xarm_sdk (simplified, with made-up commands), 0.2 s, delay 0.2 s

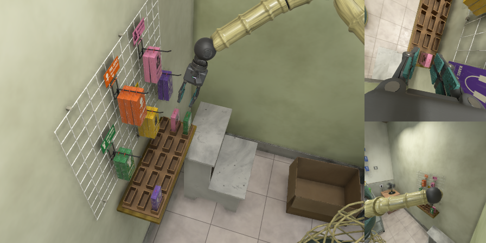R 806 -472 242, 28 29 -91, 95 -22 22, 38. Base. Camera 740 496 1301, 5 -62 -78, -100 -8 0
arm.set_servo_cartesian([805.7, -472.4, 241.8, 166.5, -19.8, 81.3])
arm.set_gripper_position(288)
base.move(0.0, 0.0, 0.0)

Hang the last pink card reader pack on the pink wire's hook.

arm.set_servo_cartesian([840.4, -489.2, 199.5, 166.0, -19.8, 81.3])
